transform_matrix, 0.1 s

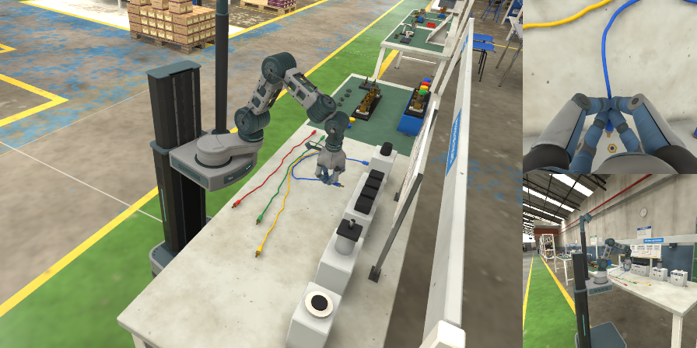R 504 194 76, 1 14 -99, 55 83 12, 1, tips 0 -11 157, 12 0 159, 0 10 151, -10 0 158. Base. Camera 919 -820 866, -47 65 -60, 77 64 8
matrix: -0.838 0.546 0.009 0.504 0.541 0.829 0.143 0.194 0.071 0.124 -0.990 0.076; gripper: 0.001; thumb: 0.000 -0.011 0.157; index: 0.012 0.000 0.159; middle: 0.000 0.010 0.151; ring: -0.010 0.000 0.158
base: 0.000 0.000 0.000

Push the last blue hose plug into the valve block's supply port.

matrix: -0.846 0.533 -0.014 0.527 0.526 0.839 0.141 0.204 0.088 0.112 -0.990 0.070; gripper: 0.000; thumb: 0.000 0.030 0.122; index: -0.042 0.000 0.097; middle: 0.000 -0.029 0.112; ring: 0.043 0.000 0.097
